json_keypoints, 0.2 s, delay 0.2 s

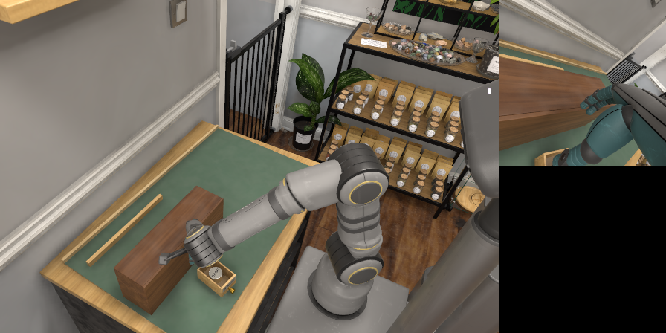R 422 102 175, 13 -4 -99, 56 -82 11, 70, tips 13 -2 104, 18 80 106, 3 81 105. Base. Camera 101 537 939, 29 -68 -68, -89 -44 7
{"arm": {"points": [405.4, 107.2, 293.6, 396.5, 139.3, 169.9, 446.7, 65.3, 179.8], "thumb": [13.0, -2.0, 104.3], "index": [17.7, 80.5, 105.5], "middle": [3.3, 80.5, 105.4]}, "base": [0.0, 0.0, 0.000]}

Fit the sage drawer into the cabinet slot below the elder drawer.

{"arm": {"points": [378.9, 108.5, 259.4, 374.9, 135.2, 134.1, 397.5, 49.0, 147.4], "thumb": [12.8, -2.0, 104.3], "index": [17.7, 80.6, 105.5], "middle": [3.0, 80.2, 105.4]}, "base": [0.0, 0.1, 0.000]}
